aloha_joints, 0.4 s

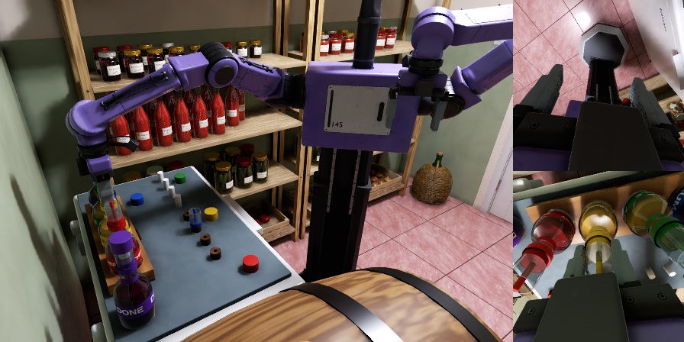R joints 122 25 -44 55 50 -82 18, 494 -641 1054, 0 0 -100, -75 -67 0, 35. L joints 155 39 65 122 -7 -103 101, 320 103 1238, 0 0 -100, 0 -100 0, 94. Torso joints 823. Base. Camera 1154 -123 1522, -87 -16 -47, -18 98 0
[2.709, 0.685, 1.130, 2.131, -0.117, -1.793, 1.762, 1.00, 2.134, 0.441, -0.763, 0.960, 0.871, -1.431, 0.312, 0.37, 0.823, 0.000, 0.000, 0.000]

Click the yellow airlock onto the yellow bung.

[2.710, 0.687, 1.130, 2.131, -0.117, -1.795, 1.762, 1.00, 2.143, 0.439, -0.764, 0.964, 0.869, -1.441, 0.318, 0.21, 0.823, 0.000, 0.000, 0.000]
